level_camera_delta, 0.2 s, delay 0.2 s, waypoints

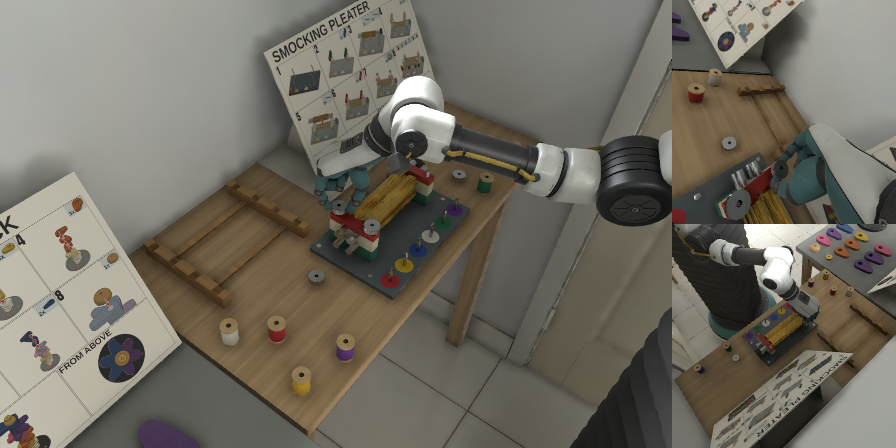R 30 691 728, 0 100 -1, -99 0 12, 12, tips 15 28 125, 15 66 126, 7 45 69, -10 42 62, -22 40 56. Base. Camera 789, 2 71 70, 100 -3 0

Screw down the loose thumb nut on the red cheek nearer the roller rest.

R500499500500500500501t486501500i513499500m500500500r500500500l501500499 B501500500
